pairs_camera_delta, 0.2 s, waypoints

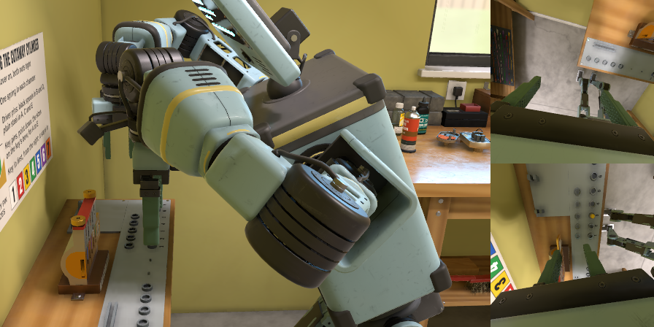R -280 -24 1193, -6 94 33, 95 -5 30, 40. L -133 78 777, -5 94 34, -11 -34 93, 110. Base. Camera 608, 4 -94 -34

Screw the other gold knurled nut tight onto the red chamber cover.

R: position x=+25 y=-17 z=+44 rotation rx=+0.2 ry=+0.1 rz=-0.3 grip=+1 | L: position x=+0 y=+0 z=+0 | base forward=+0 left=+0 turn_left=+0.0
